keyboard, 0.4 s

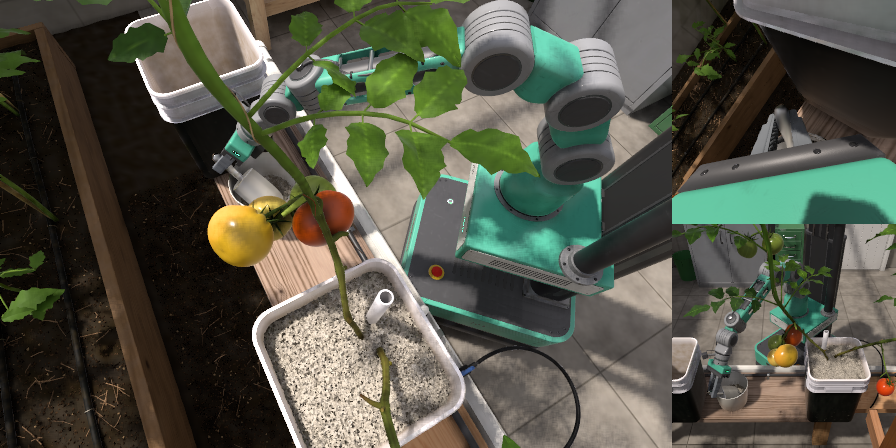R -251 737 500, -61 80 0, 25 19 95, 21. Camera 886, 2 91 42, 100 -3 0

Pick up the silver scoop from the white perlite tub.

> z12
